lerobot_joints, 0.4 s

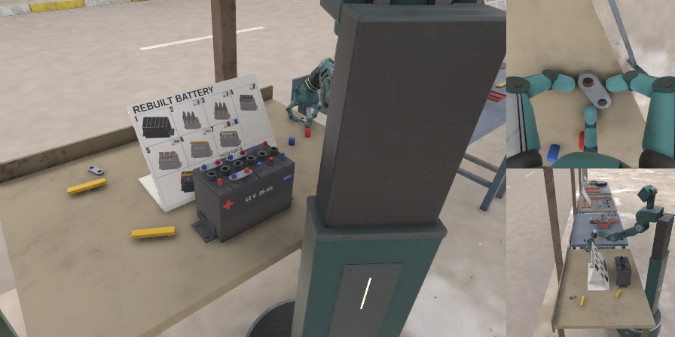R joints 8 49 44 38 -81 106, 652 -14 -2, 0 0 -100, -45 -89 0, 47, tips 0 -32 136, 27 16 136, -27 16 136. Torso joints 649. Base. Camera -610 252 664, 82 -4 -57, -5 -100 1
{"j1.pos": 8.1, "j2.pos": 49.5, "j3.pos": 43.8, "j4.pos": 38.1, "j5.pos": -80.7, "j6.pos": 106.5, "grip.pos": 32, "thumb_x.pos": 0.0, "thumb_y.pos": -32.0, "thumb_z.pos": 136.2, "index_x.pos": 27.2, "index_y.pos": 15.7, "index_z.pos": 136.1, "middle_x.pos": -27.4, "middle_y.pos": 15.8, "middle_z.pos": 136.0, "t1.pos": 648.9, "forward.pos": 0.0, "left.pos": 0.0, "turn_left.pos": 0.0}

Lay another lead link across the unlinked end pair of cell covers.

{"j1.pos": 8.1, "j2.pos": 49.4, "j3.pos": 43.6, "j4.pos": 38.1, "j5.pos": -80.5, "j6.pos": 106.3, "grip.pos": 26, "thumb_x.pos": 0.0, "thumb_y.pos": -28.0, "thumb_z.pos": 136.2, "index_x.pos": 23.3, "index_y.pos": 13.7, "index_z.pos": 136.1, "middle_x.pos": -23.3, "middle_y.pos": 13.8, "middle_z.pos": 136.0, "t1.pos": 648.7, "forward.pos": 0.0, "left.pos": 0.0, "turn_left.pos": 0.0}
